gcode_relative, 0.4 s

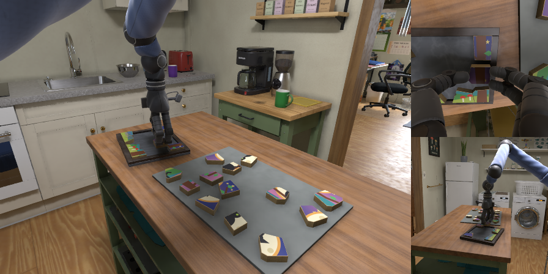R 648 114 55, 0 -2 -100, -30 -95 2, 38, tips 0 -31 159, 15 28 160, -15 30 161. Base. Camera 259 -583 403, 60 70 -39, 76 -65 0

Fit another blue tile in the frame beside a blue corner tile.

G91 G1 X0.3 Y0.7 Z-4.5 A-0.3 B0.0 C0.4 S22.6
